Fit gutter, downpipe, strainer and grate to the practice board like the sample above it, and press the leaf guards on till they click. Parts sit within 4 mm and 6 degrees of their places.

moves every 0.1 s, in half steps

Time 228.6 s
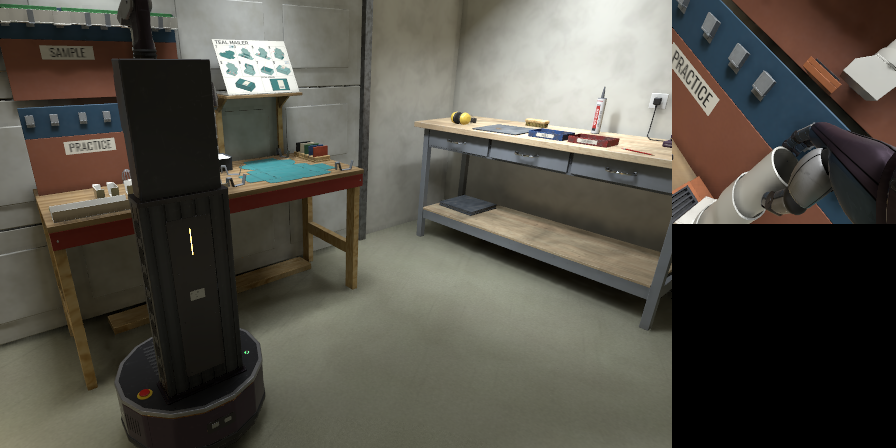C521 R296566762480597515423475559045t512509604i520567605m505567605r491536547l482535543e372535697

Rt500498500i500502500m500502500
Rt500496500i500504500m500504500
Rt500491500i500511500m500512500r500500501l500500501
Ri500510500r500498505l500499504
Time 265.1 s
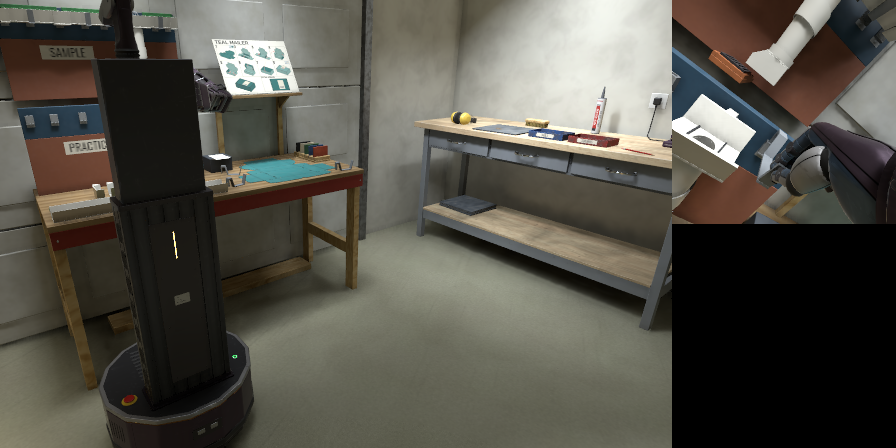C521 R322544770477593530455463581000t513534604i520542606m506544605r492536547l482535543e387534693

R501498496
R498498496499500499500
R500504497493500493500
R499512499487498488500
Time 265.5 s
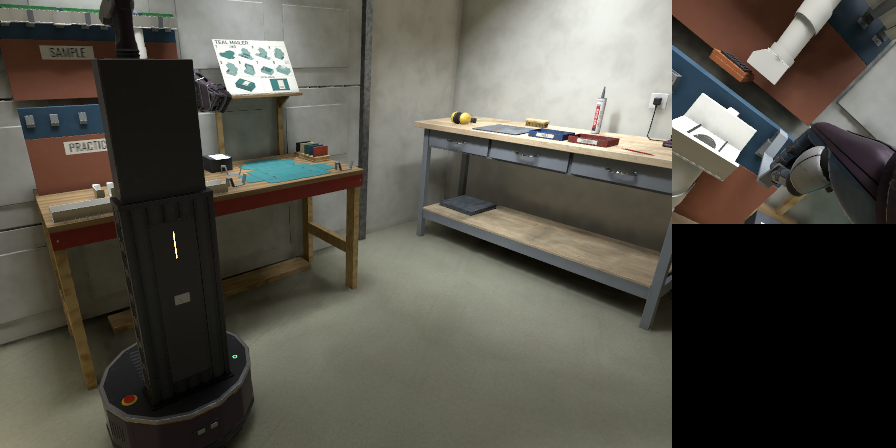C521 R322545770479594528454465582000t513534604i520542606m506544605r492536547l482535543e386533693

R499518499485498490500
R500520497490498494500
R501520496
R501520496501500501500
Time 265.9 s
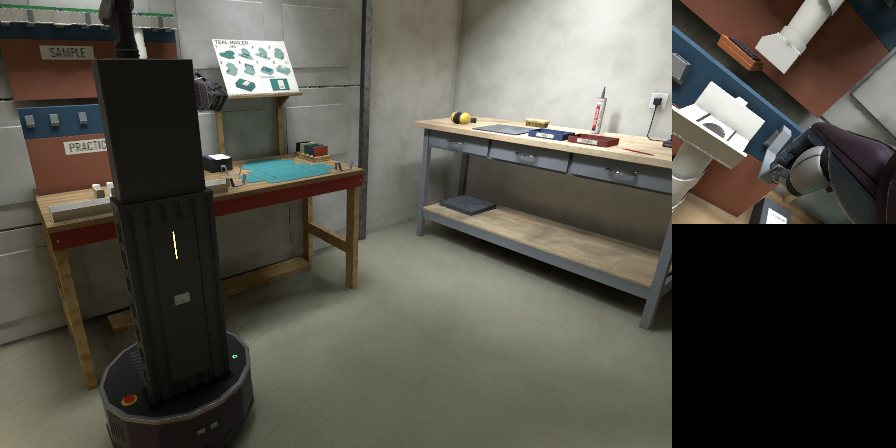C521 R322550770483596521451474583000t513534604i520542606m505544604r492536547l482535543e383533693

R501514496503500503500
R501510496504500501500
hold
hold
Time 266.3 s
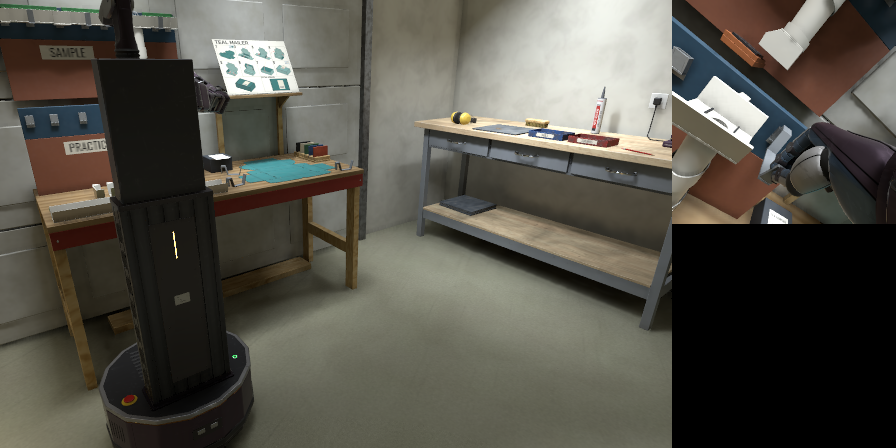C521 R322552770482596523452471583000t513534604i520542606m505544604r492536547l482535543e385535693

hold
R501498496t507528485i495483491m498487492
Rt500499500i500499500m500499500
Rt500498500i500502500m500502500
Rt500496500i500504500m499504500
R500496494t500491500i499512499m499510500r500500501l500500501
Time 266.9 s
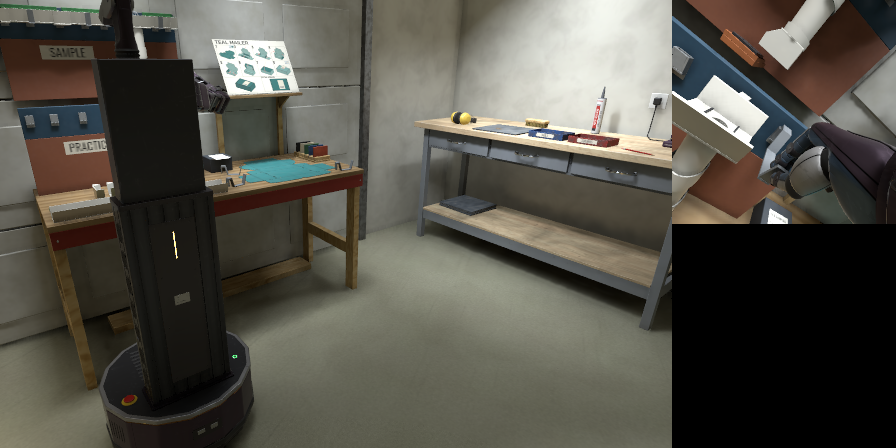C521 R322552770482596523452471583003t513531604i520544606m506547605r492536547l482535543e385535693

Rt500484500i500521499m500518500r500497503l500498504
Rt500491500i500516497m500510500r500498505l500499503
Rt500494500i500509499m500506500r500499503l501498503
Rt500495500i500505500m500504500r500500502l501499504
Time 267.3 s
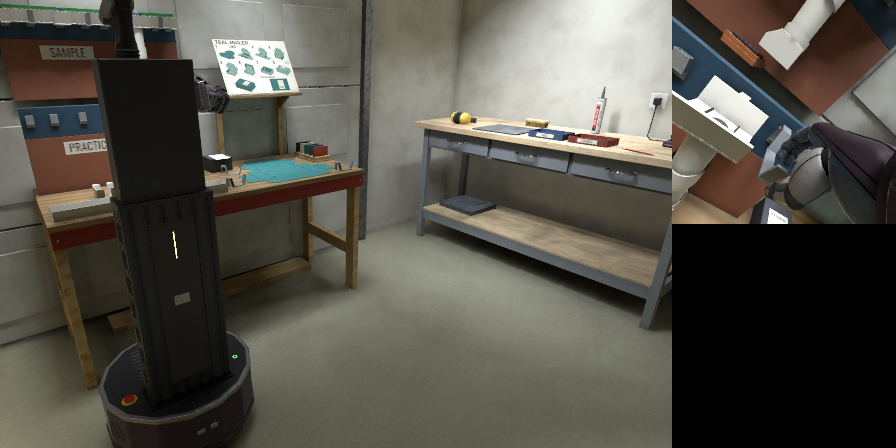C521 R322552770482596523452471583030t513519604i520562604m506560605r492534551l482533546e385535693

R500498497501500501500i500503501r500501503
hold
R500498497r500500503
Rl500500501
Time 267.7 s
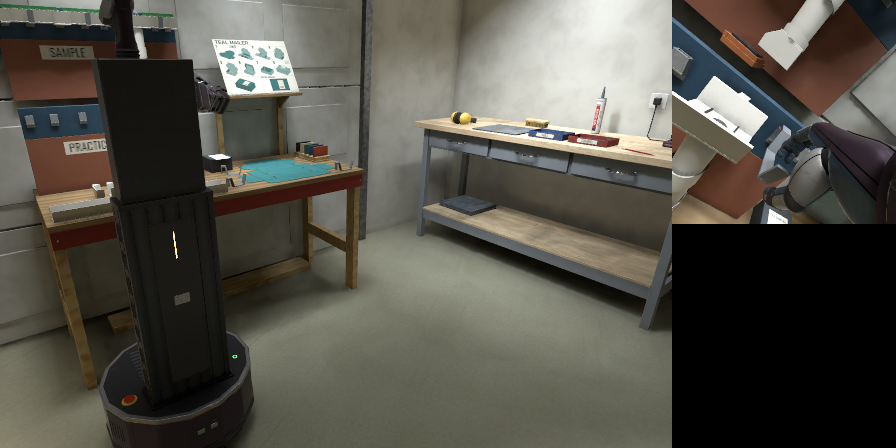C521 R322552770482596523452471583038t513514604i520565605m506564605r492534555l482532550e385535693

hold
hold
R503470487t500501500i500498500m500499500
R507442474t501514498i499493499m499494499l500501499
R509422454t500504500i500496500m500496500l500501500
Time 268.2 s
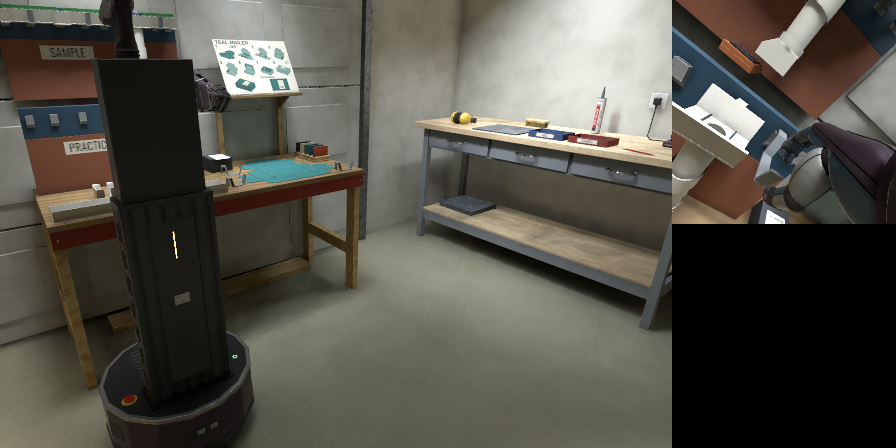C521 R323546768482595523452470583033t513517604i520563605m506563605r492534555l482533550e387533693

R503418436501498501500t501517496i499491498m499492498l500500499
R488438417503498503500t499496501i501501501m500500501l500500501e535486497
R472470402504498501500e535498494
R459506399504496501500i501504501
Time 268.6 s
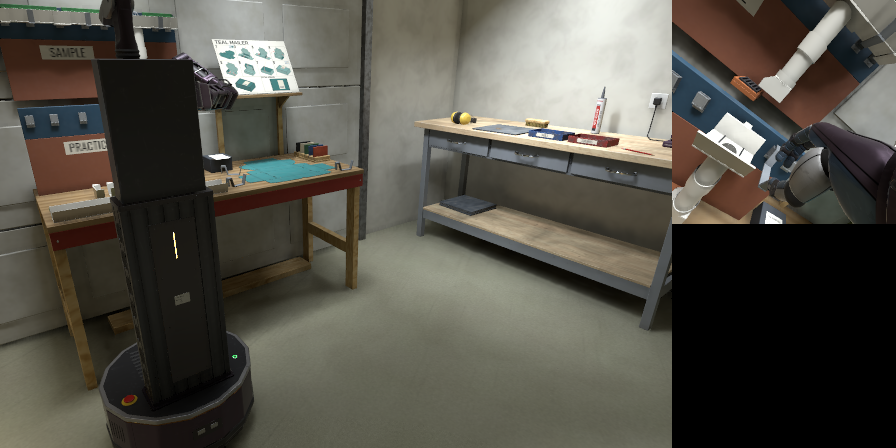C521 R321534752480595526452467581025t513522604i520560606m505559605r492534555l482533550e394530692

R452532401504496501500e518518495
R449550407504496501500e511514497
R448558408503496503500r500500501e499518499
R448560411504496504500e490522499
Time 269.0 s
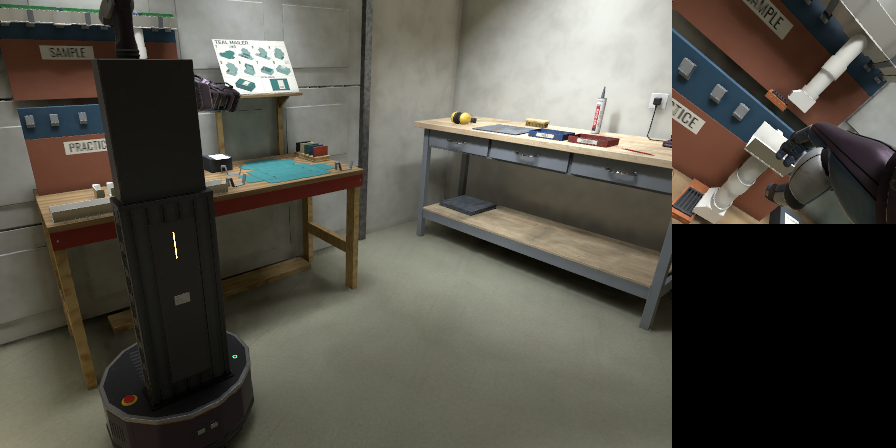C521 R311543733478593529450464579030t512518605i520561605m505560605r492534555l482533550e395534692

R448562414506496502500e483518501
R447564415504496501500e473510503
R448564417504496501500e460516502
R448564417506496502500e455516503
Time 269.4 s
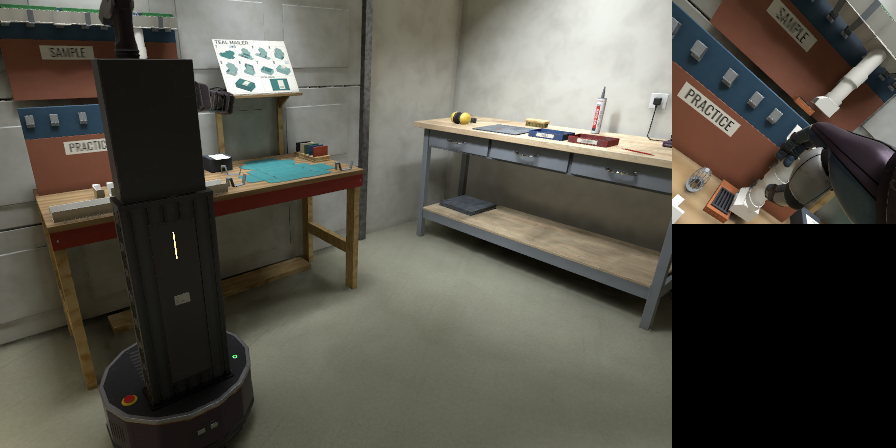C521 R300556715476591533449459576030t512518605i520561605m505560605r492534556l482533550e389537692

R449566419506496502500e448514502
R447568421504496501500e438478506
R446574422503496503500e418434508
R449576431504498501500e394410499
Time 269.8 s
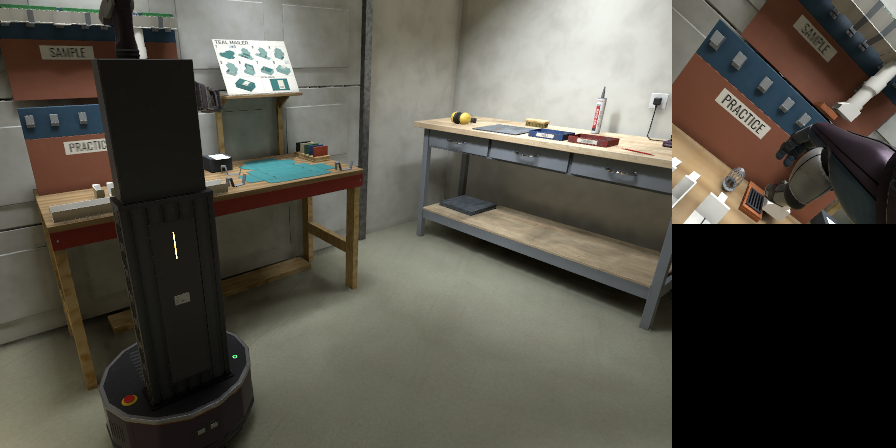C521 R289571699473589535448455573030t512518605i520561605m505560605r492534556l482533550e375533693

R454582438504498501500
R458588451504498501500
R460596464
R462600477503500500500e403514462
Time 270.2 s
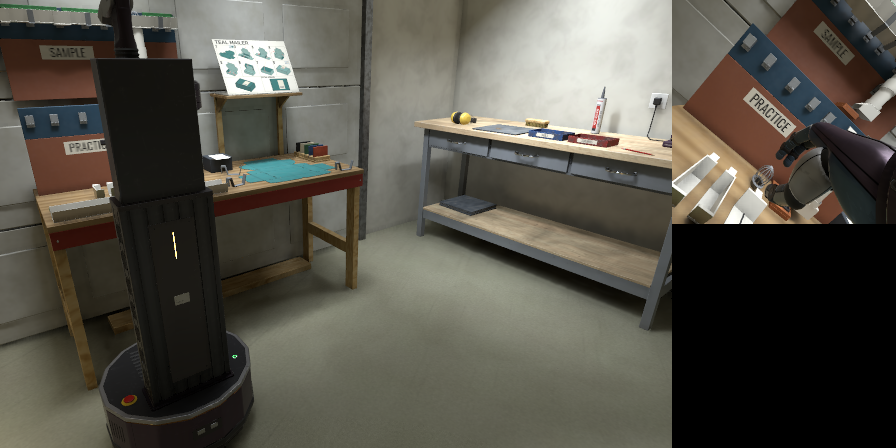C521 R279590689471588538448452571030t512518605i520561605m505560605r492534556l482533550e354529689

R464604487
R467596498501498501500e467578474
R476590503e507606483
R488568505e516588485
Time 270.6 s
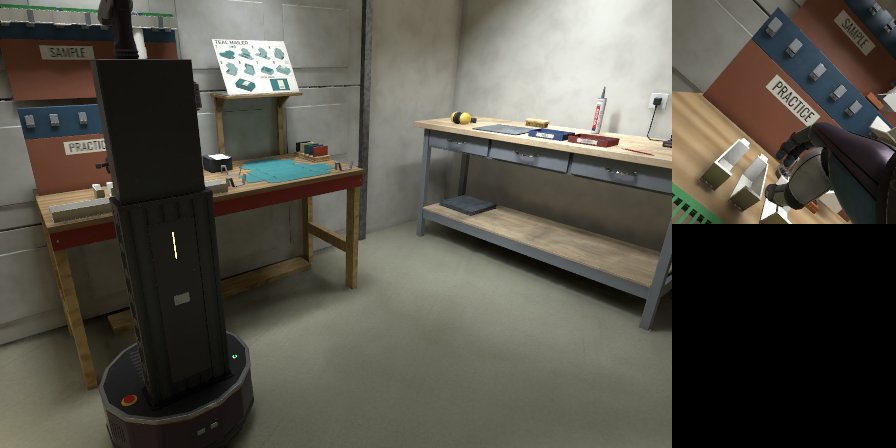C521 R272611688471588538447452570030t512518605i520561605m505560605r492534556l482533550e344542682

R493544505e515560489
R495524503e511534494
R499512501
R500504500
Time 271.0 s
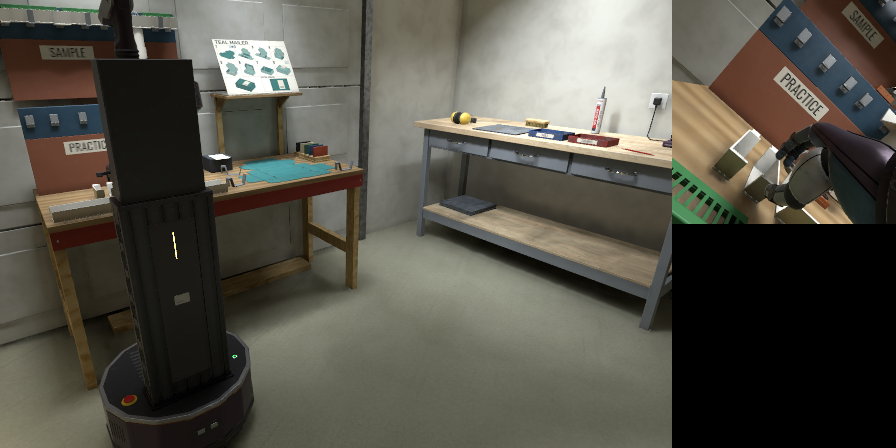C521 R271617689471588538447452570030t512518605i520561605m505560605r492534556l482533550e346551681

hold
hold
hold
R499510501t500506500i500494500m500495500
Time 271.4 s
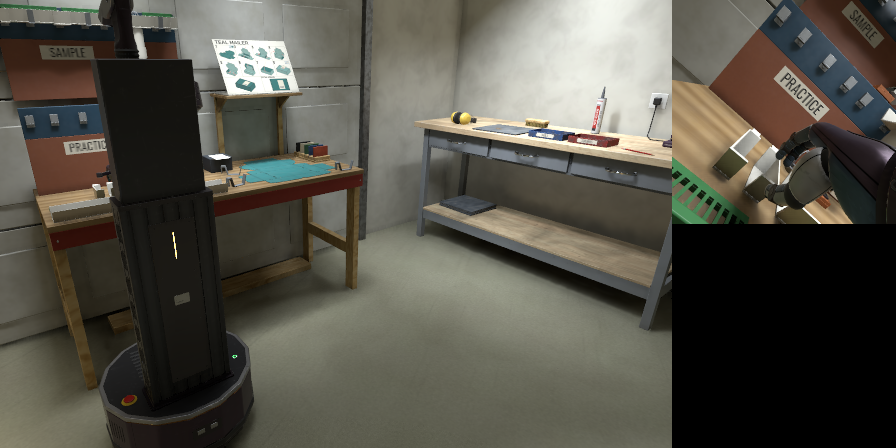C521 R271618689470588538447452570030t512518605i520561605m505560605r492534556l482533550e346551680

R496522504e502524491
R493530507t500506500i500494500m500494500e506536487
R493530507t500505500i500494500m500494500
R496524504t500505500i500494500m500495500
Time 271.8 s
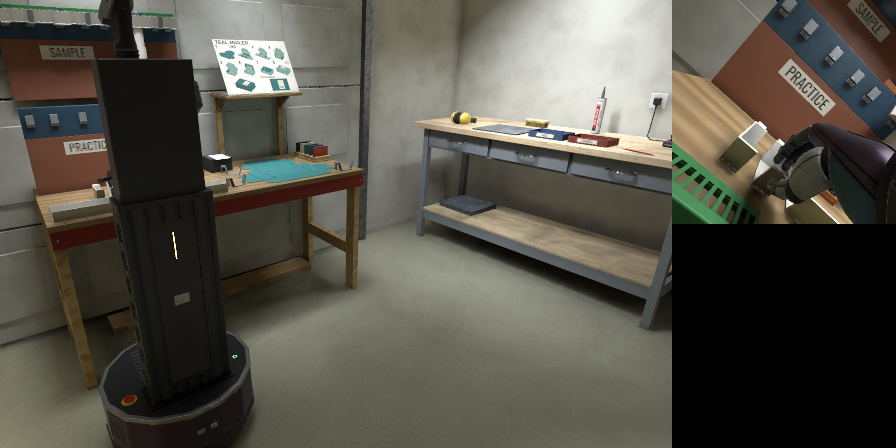C521 R270624691471588538447452570015t512525605i520553606m505553606r492534556l482533550e347557678

R497516500t500505500i500494500m500494500e504518493
Rt500505500i500494500m500494500e504514496
Rt500505500i500494500m500494500
Rt500505500i499493500m500494500
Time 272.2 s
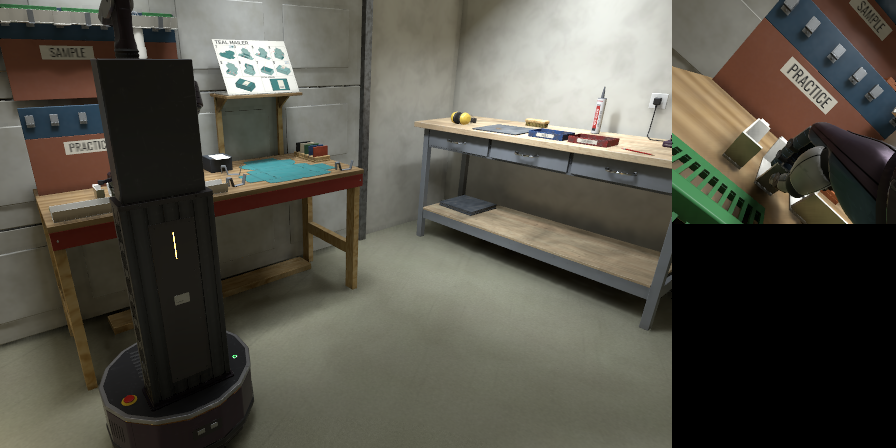C521 R270625691471588538447452570003t513531605i521546606m505546606r492534556l482533550e347559677

Rt500506499m500495499
Rt501511496i498494497m500495497r500500499l500500499
Rt504531483i496485492m499486490r500500498l500500498
Rt508544466i493476485m498478483r500500497
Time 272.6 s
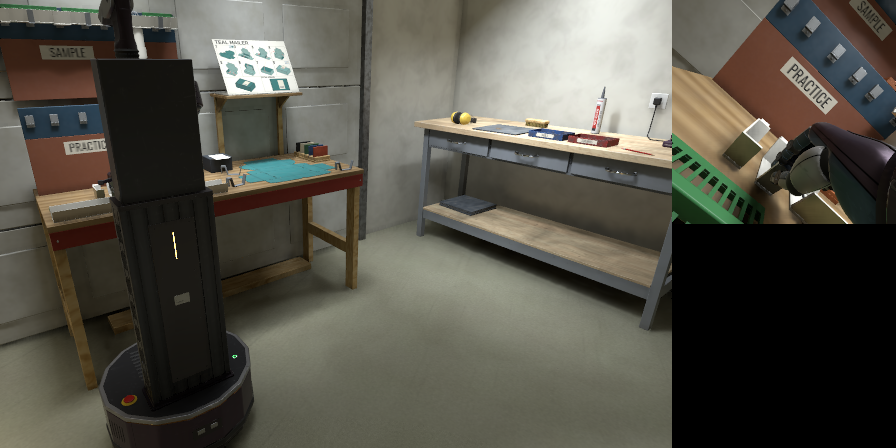C521 R270625691471588538447452570000t512534604i519544605m505544605r492534554l482533549e347559677

Rt510546461i493474483m497475481l501500498
Ri493472482m498475481r500500498l501501498
Rt509544462r500500498
R499490499r500500498l500500498
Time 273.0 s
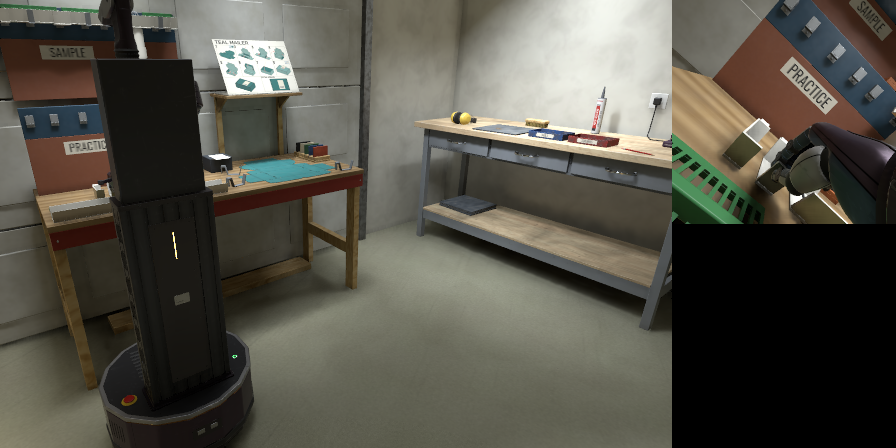C521 R270625691471588538447452570000t513535603i520544606m505545605r492534552l483534547e347559677

R499476499t509543463r499500498l500500498
R504454501
R512436505r500500498l500500498
R522428517503500500500e528448535
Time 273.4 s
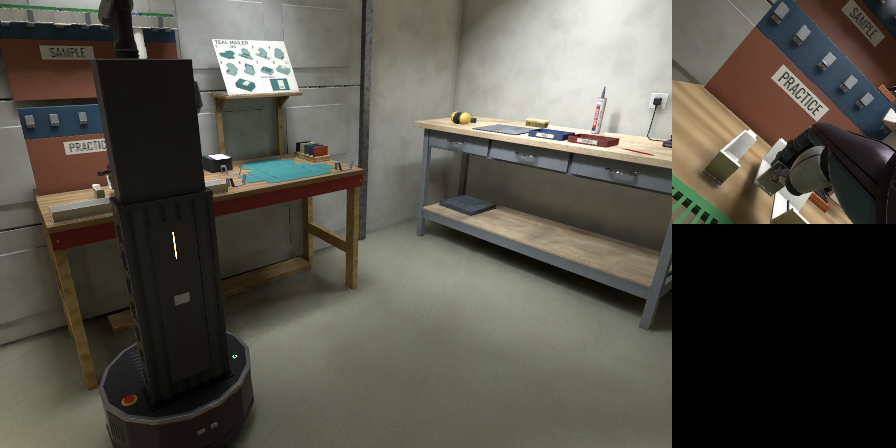C521 R271615692470587538447452570000t513535603i520545606m505545605r492534550l482534545e350554681

R539432532r500501498l500500498
R552436544
R558438549501500501500
R559442548e573450530
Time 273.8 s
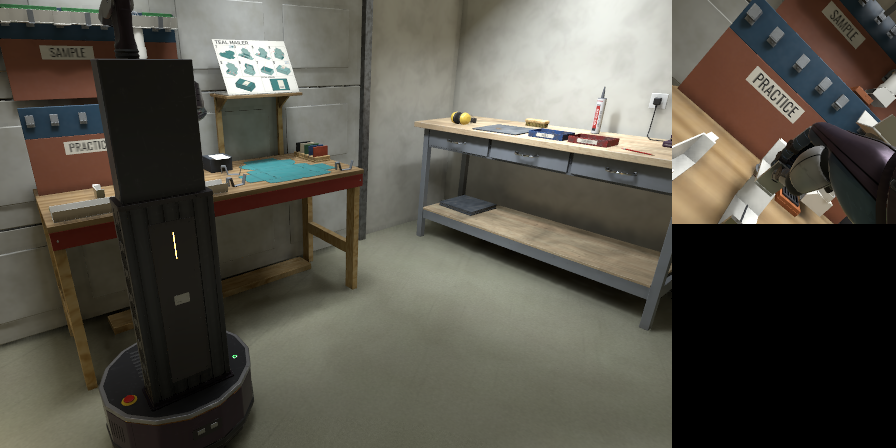C521 R282601702470587539447450569000t513535603i520545606m505545605r492535548l482534543e362544689

R559442548r500501499l500501499e572448524
R553448542e563456516
R540460533501500501500e553468510
R525474520
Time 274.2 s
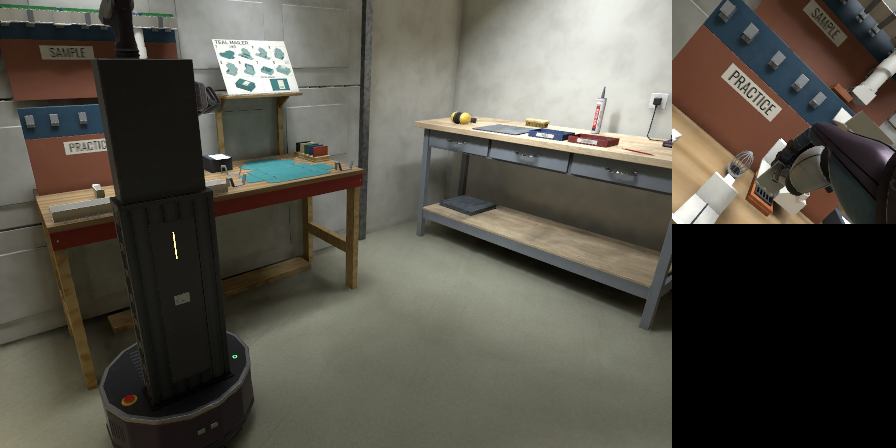C521 R292592711469586540448450569000t513535603i520545606m505545605r492536547l482535542e375535693

hold
hold
hold
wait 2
R500500500t508543464
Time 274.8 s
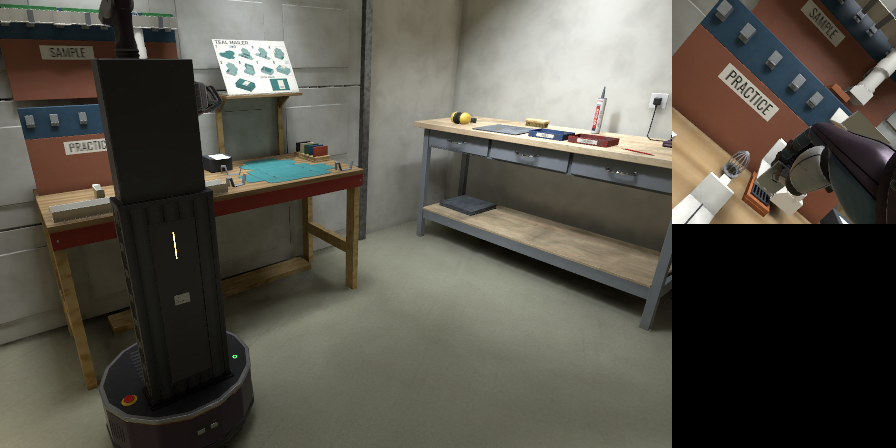C521 R293591711469586540448450569000t513535603i520545606m505545605r492536547l482535542e377534693

hold
hold
hold
B504499500
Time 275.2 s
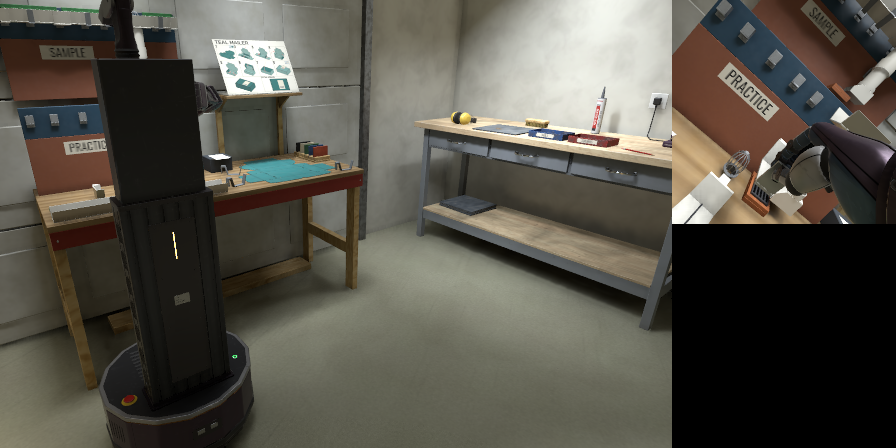C521 R293591711469586540448450569000t513535603i520545606m505545605r492536547l482535542e377534693

B514498499
B524497499
B525496499
B516497499
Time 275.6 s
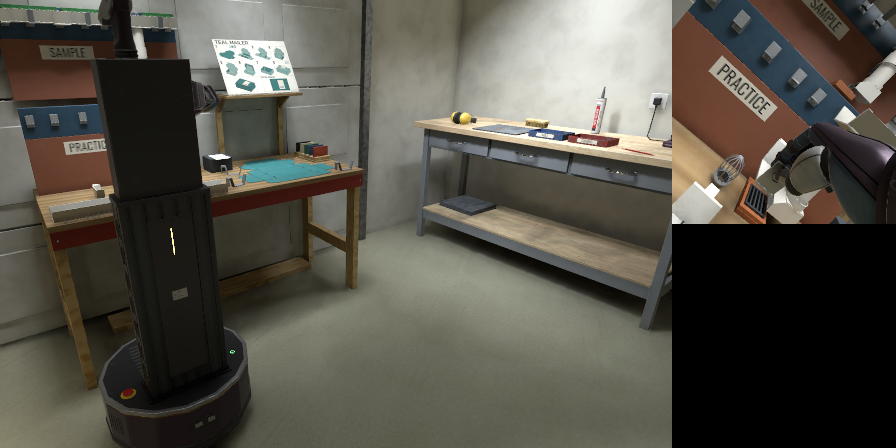C521 R288592720470587540448450569000t513535603i520545606m505545605r492536547l482535542e373534700

hold
hold
hold
hold
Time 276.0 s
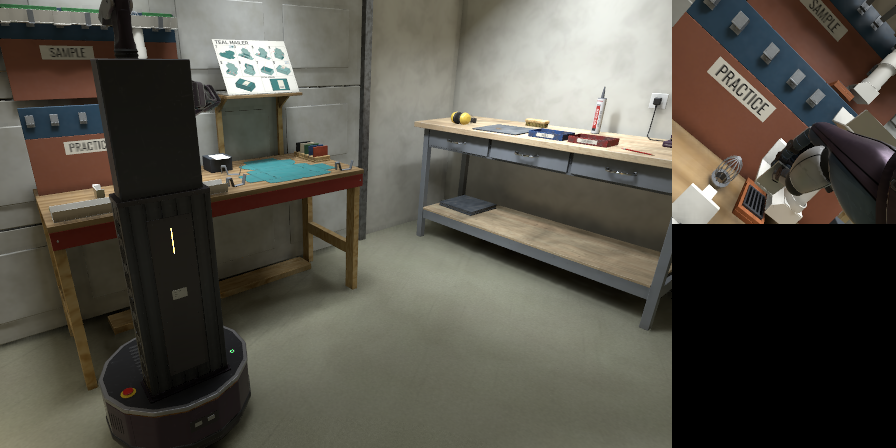C521 R289591719469586540448449569000t513535603i520545606m505545605r492536547l482535542e373534701

hold
hold
hold
R521478500
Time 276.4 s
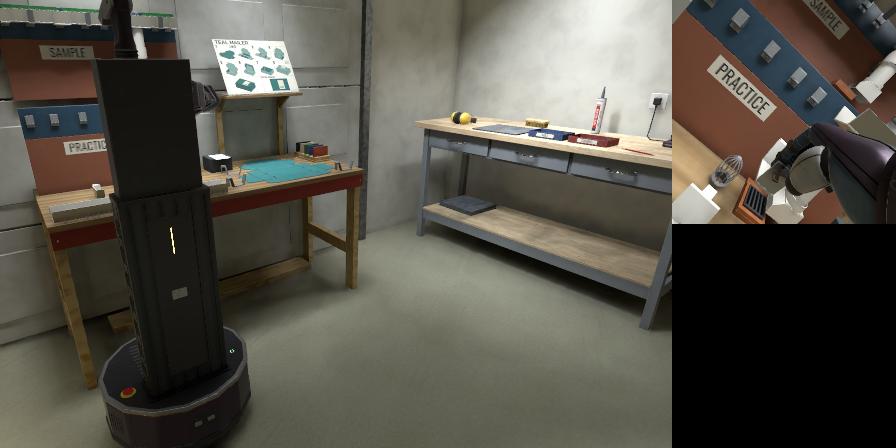C521 R289591720469586540448450569000t513535603i520545606m505545605r492536547l482535542e373534701

R543458506t508542465i492472482m497474480
R560440511501500501500
R570432512e583456494
R574426513
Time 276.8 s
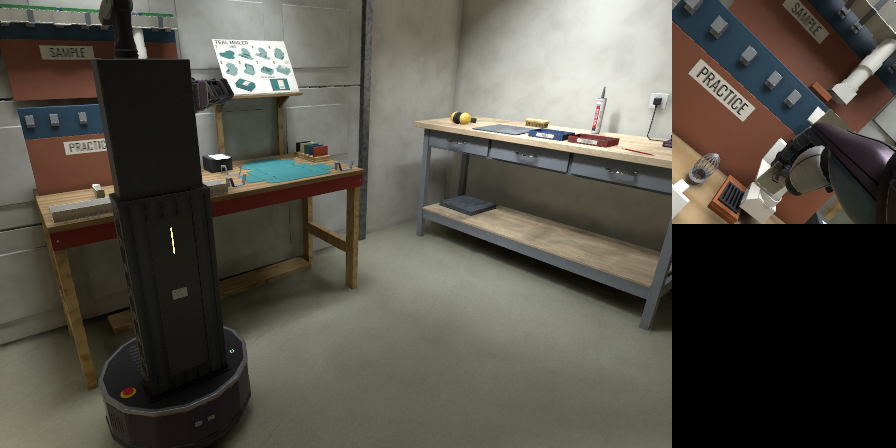C521 R302578723469586541448449569000t513535603i520544606m505545605r492536547l482535542e387527701

R577426513501500501500
R577426513
R576426514
R575426516503500500500
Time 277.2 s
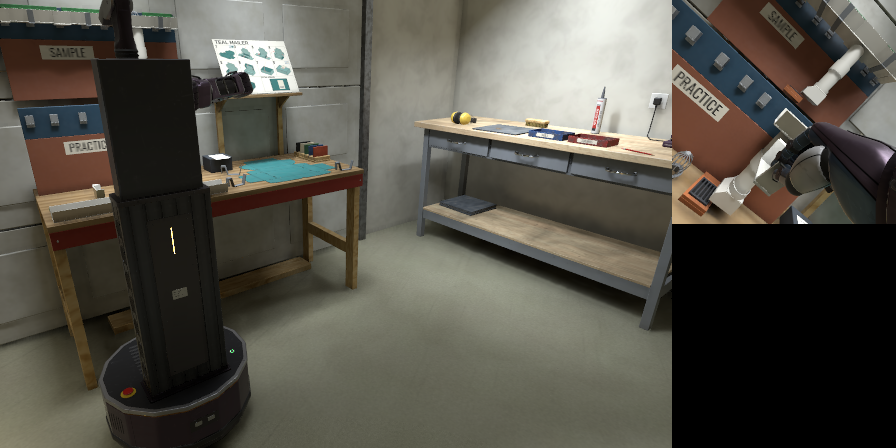C521 R317565726468585541449448568000t513536603i520545606m505545605r492536547l482535542e408520695

R575426516
R573428520
R572430527501500501500t507541467m497473479
R569432540
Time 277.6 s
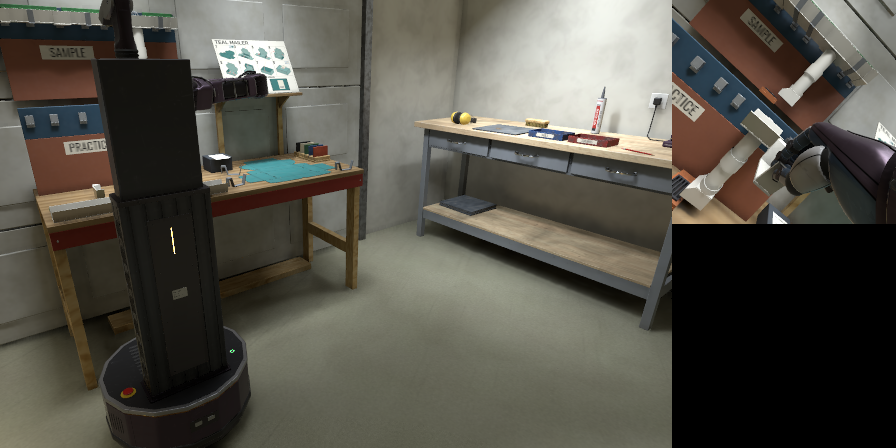C521 R333550731468585542449447568000t513536603i520545606m505545606r492536547l482535542e425520684

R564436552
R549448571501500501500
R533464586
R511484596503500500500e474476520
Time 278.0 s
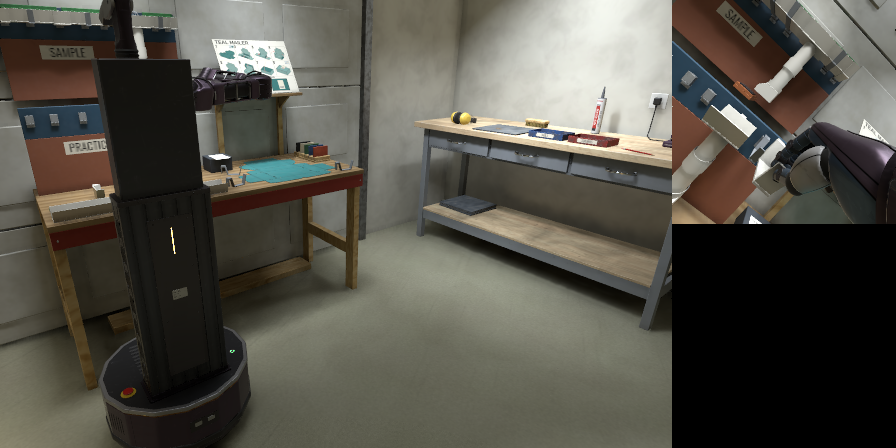C521 R344539745467584542449446567000t512536603i520545606m505545606r492536547l482535542e430521681

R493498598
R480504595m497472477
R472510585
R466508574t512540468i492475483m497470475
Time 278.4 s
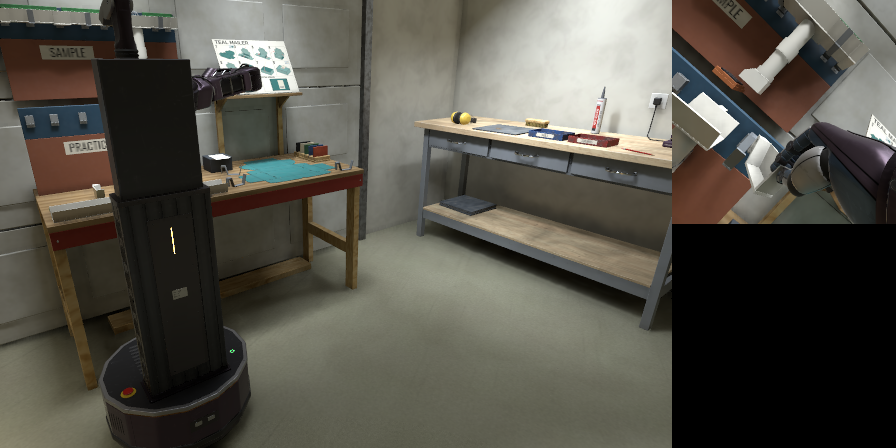C521 R340539768467584543449446567000t505538602i519540604m506547607r492536547l482535542e419515689

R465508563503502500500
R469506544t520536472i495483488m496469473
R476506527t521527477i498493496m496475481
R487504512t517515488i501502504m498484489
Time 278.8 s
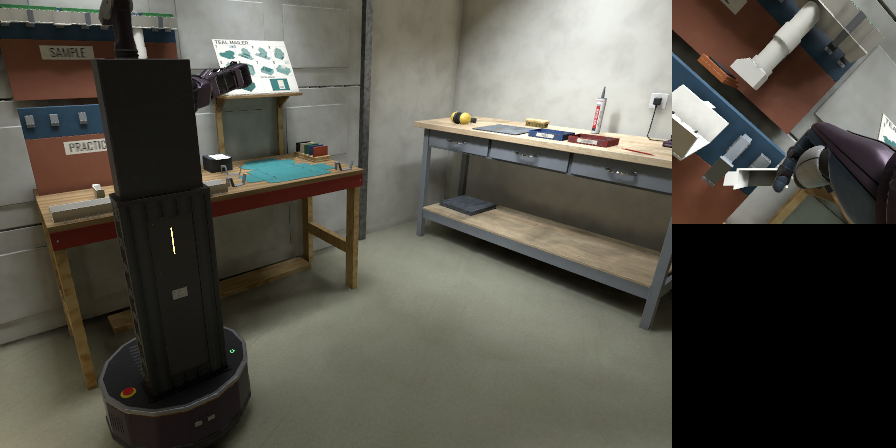C521 R335541776467584544450445567000t501560588i513520591m504534598r492536547l482535542e408512694

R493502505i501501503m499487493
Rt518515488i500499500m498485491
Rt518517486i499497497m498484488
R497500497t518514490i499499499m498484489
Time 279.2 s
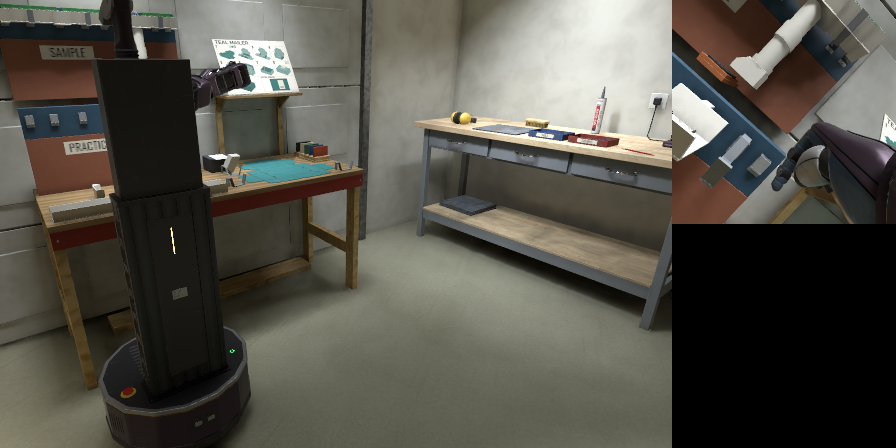C521 R334541777467584544449445567000t499560589i514521593m505536601r492536547l482535542e407512695

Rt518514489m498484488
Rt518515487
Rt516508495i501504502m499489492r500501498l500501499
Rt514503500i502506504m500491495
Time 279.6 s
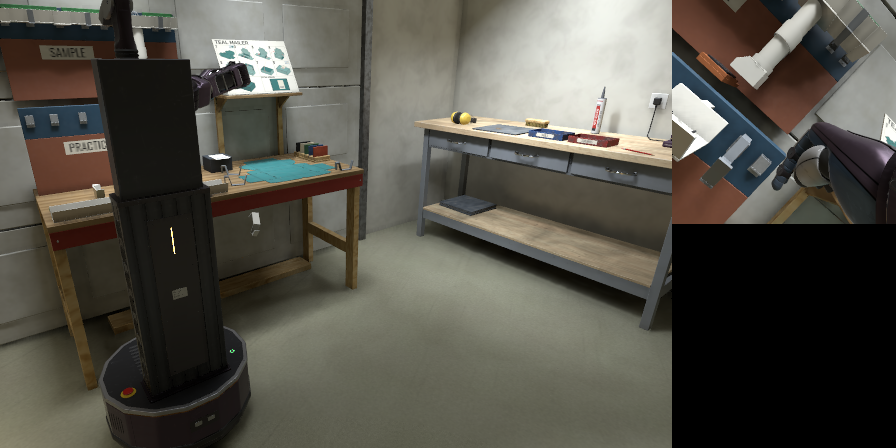C521 R334541777467584544449445567000t499559590i514523595m505536601r492536546l481535542e406512695

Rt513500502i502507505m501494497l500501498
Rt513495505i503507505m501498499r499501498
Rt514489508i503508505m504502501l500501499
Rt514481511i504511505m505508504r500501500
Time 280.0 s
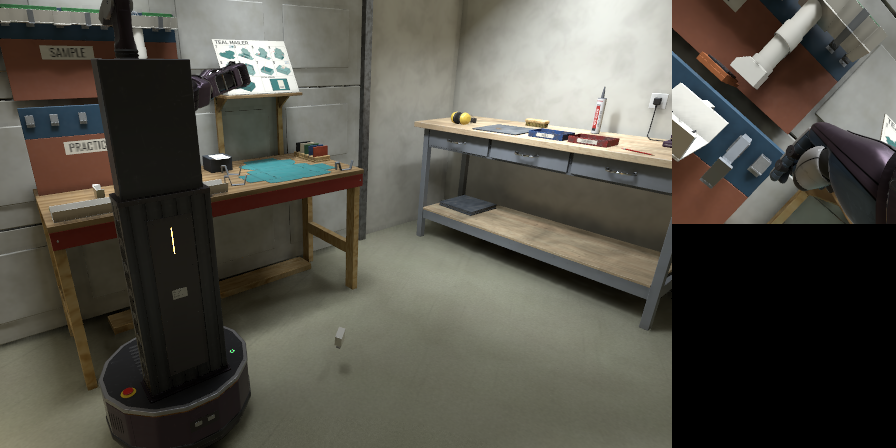C521 R334541777467584544449445567000t500554593i518533602m506537603r491537545l481536540e406512695

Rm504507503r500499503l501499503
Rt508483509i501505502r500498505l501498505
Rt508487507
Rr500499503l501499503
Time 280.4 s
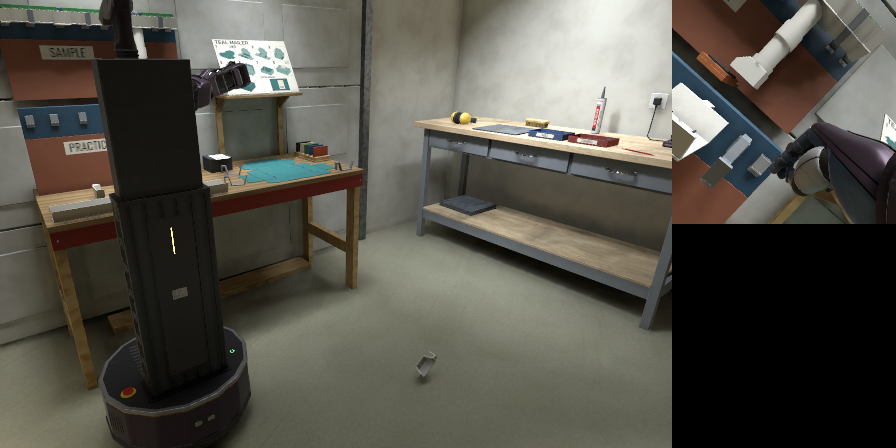C521 R334541777467584544449445567000t502546597i519540605m507542605r491535549l482535545e406512695

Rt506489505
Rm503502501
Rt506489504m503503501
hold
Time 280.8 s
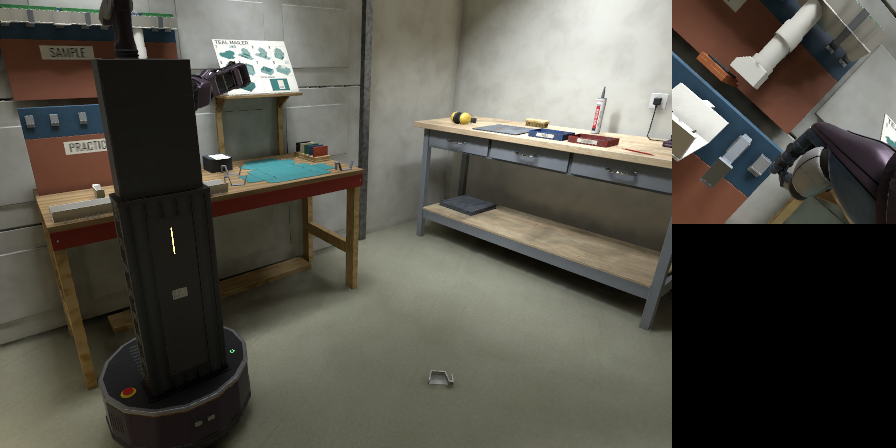C521 R334541777467584544449445567000t506537601i519540605m508546607r492535550l482534546e406512695

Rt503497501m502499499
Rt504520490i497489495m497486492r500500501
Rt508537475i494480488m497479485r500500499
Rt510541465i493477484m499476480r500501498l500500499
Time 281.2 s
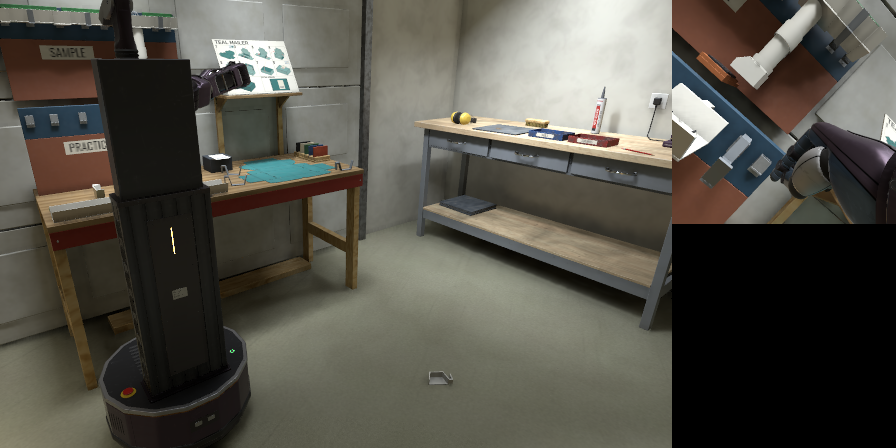C521 R334541777467584544449445567000t507544598i516528599m500546606r492535550l482534546e406512695

Rt509532475i496488491m506479485l500500498
R505502486t507521482i499496496m506478485r500500499l500500499
R512506465t504498499i503512505m505490494r500499502l500500501
R521510444t500474508i505528509m506508500r500499503l500499503e550512477
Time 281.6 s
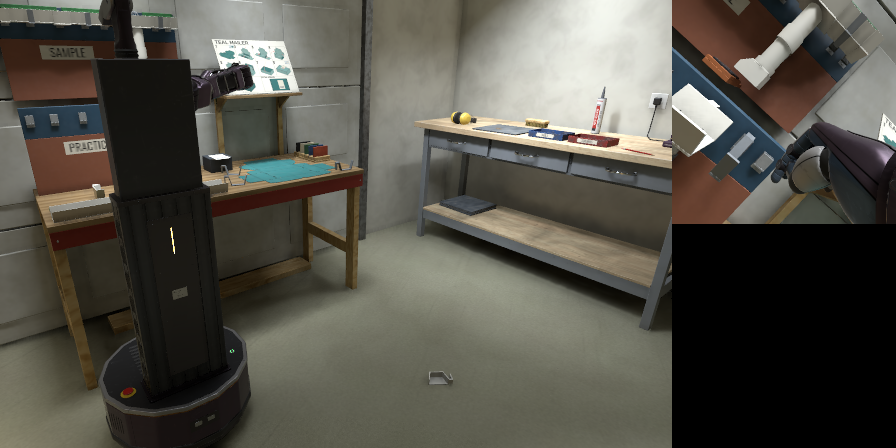C521 R336542773467584544449445567000t512553592i517531599m505545605r492535550l482534545e410513694

R528512426t498461510i505531507m505519502e565520467
R530514415t497463511i505525505m502515501
R532518413t500478505i502514501m500510501r500500502l500500501
R530518415t501493502i500506500m499503500l500500501
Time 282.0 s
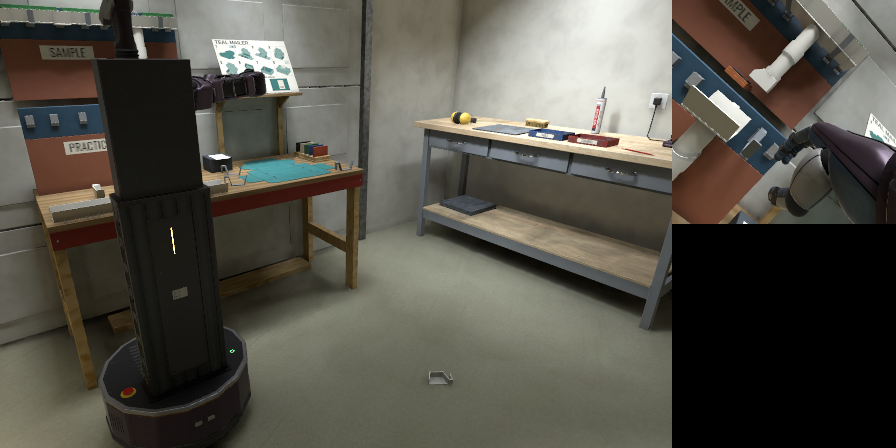C521 R343545756467583545450445567033t508516603i522559605m508563607r492534553l482533547e423519686

R529518416t502499501m499500499l500500501
R525516426i499501500m499499499r500500502l500500501
R519512442t502501500m499499499l500500501
R512508462t502501501m499499500l501500501
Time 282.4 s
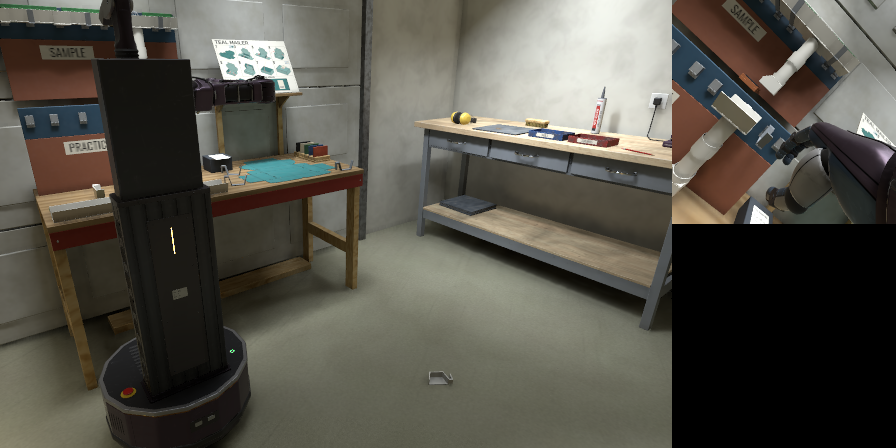C521 R348548743467583545450445567033t511516604i520561605m507562606r492534555l481533549e433525677

Rm499499500
R498502496l501500501
Rt501501500
hold
Rt501501500m499499499
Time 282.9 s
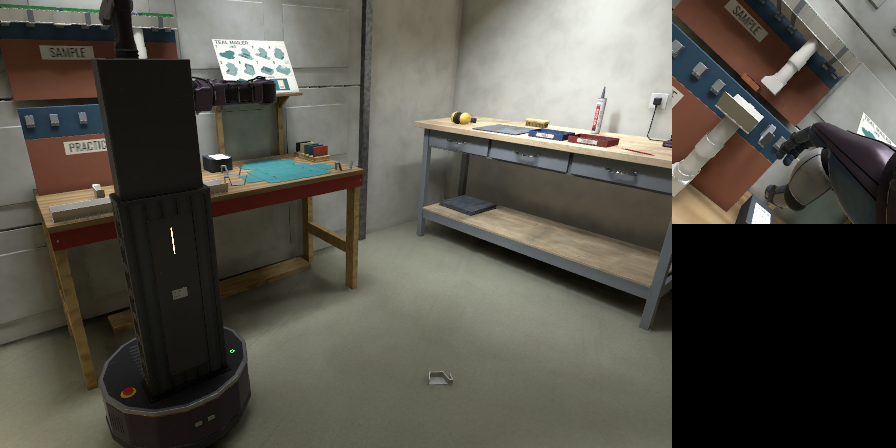C521 R348549742467584544449445567031t512517604i520561605m505561605r492534555l482533550e434525676

hold
R497500497
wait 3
B500500499
B502499496
B504497491
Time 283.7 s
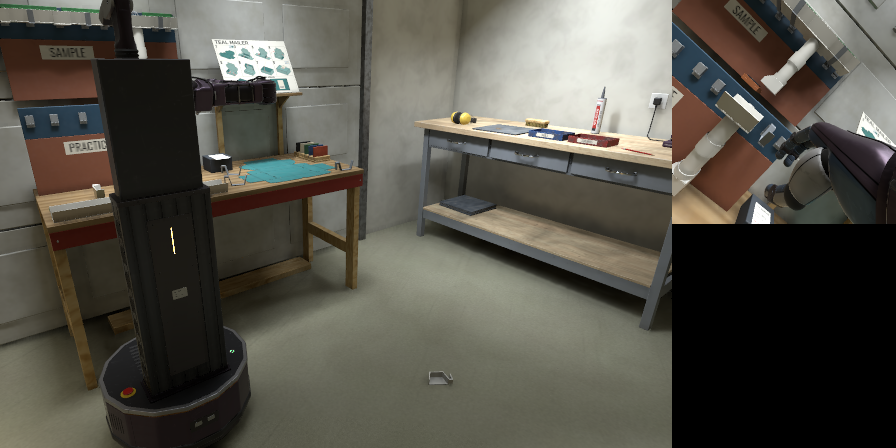C521 R349549742467584544450445567031t513518604i520561605m505561605r492534555l482533550e435525676

B506495485
R499500501 B508493480
B510491475
B512489471
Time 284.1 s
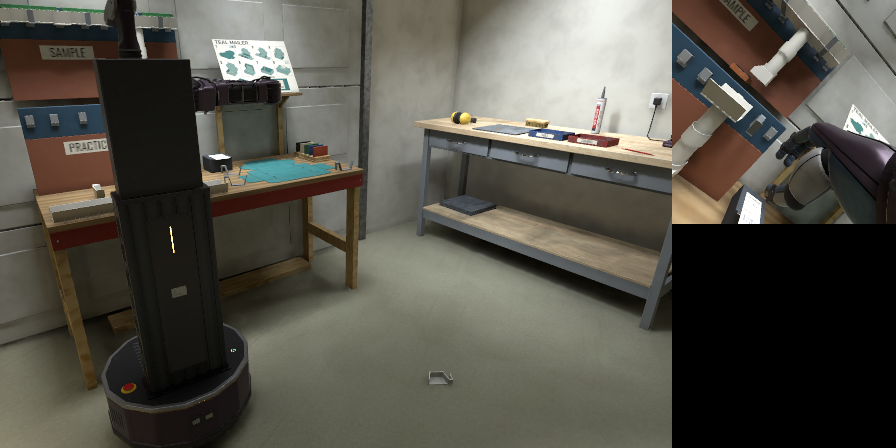C521 R358549746470584546454445570031t513518604i520561605m505561605r492534555l482533550e440525676

B514488466
B515487461
B517485457
B519483452
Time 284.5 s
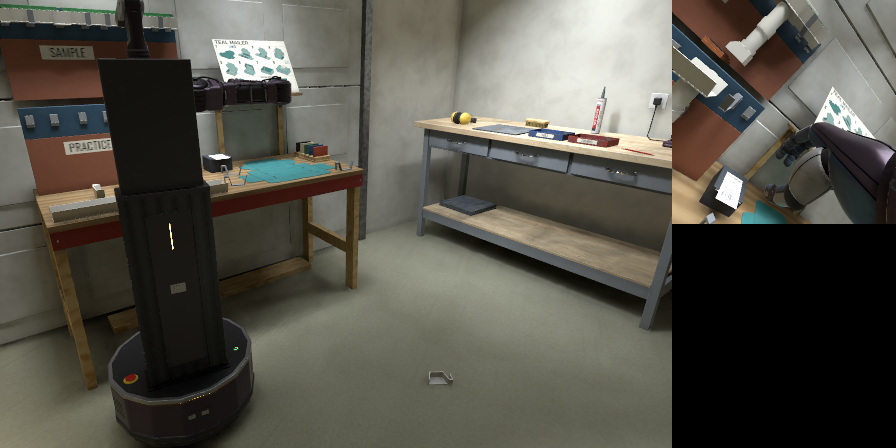C521 R377548754476584549462445575031t513518604i520561605m505561605r492534555l482533550e451525674

B520482449
B522480444
B523479442
B524477437
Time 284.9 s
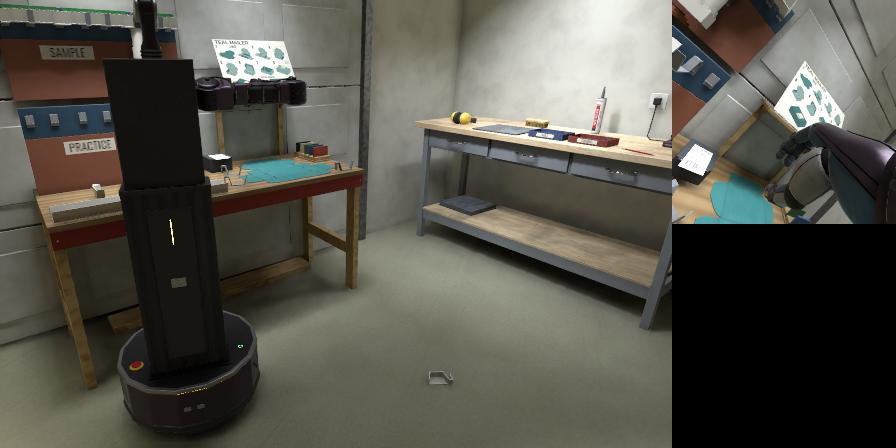C521 R402549760483584552473445579031t513518604i520561605m505561605r492534555l482533550e465525670

B526476433
B527475430
B528473427
B529473426
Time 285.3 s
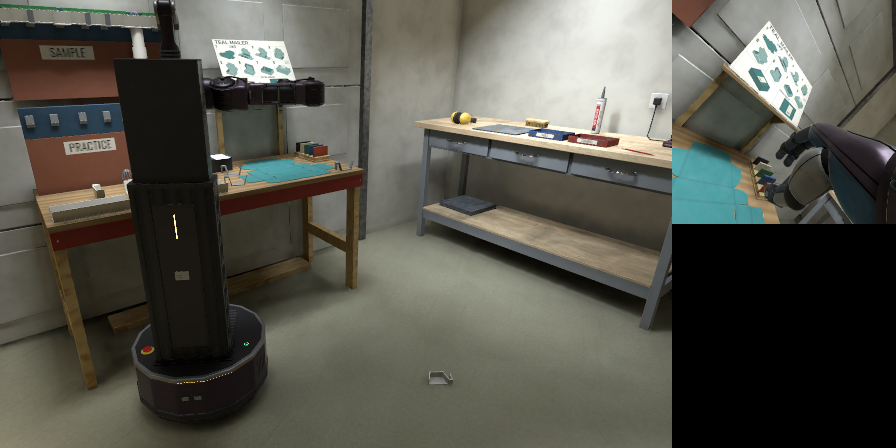C521 R444549762495584555492445583031t513518604i520561605m505561605r492534555l482533550e483525660

B530472422
B531471420
B531470418
B532469416
